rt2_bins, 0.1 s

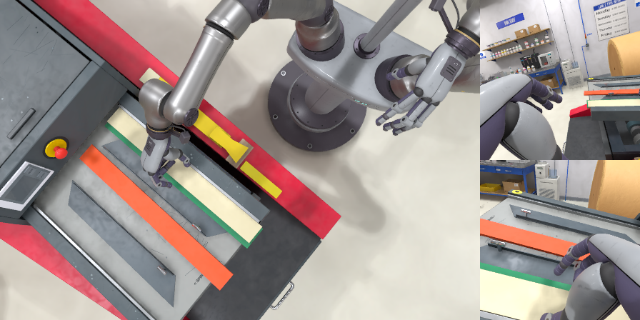R 645 -320 1047, 11 50 -86, 95 -31 -6, 31, tips 16 14 137, 26 88 138, 6 36 98, -11 31 88. L 271 42 1275, 41 -32 -86, -91 -20 -36, 106, tips 17 12 136, 28 -115 137, 5 -116 138, -18 -116 134. Camera 580 -147 2075, -5 -4 -100, -48 88 -1

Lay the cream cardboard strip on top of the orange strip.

0 128 129 124 128 128 128 179 128 128 128 128 128 128 128 128 128 128 128 128 128 128 128 128 128 128 0 128 128 128 128 128 128 128 128 128 128 128 128
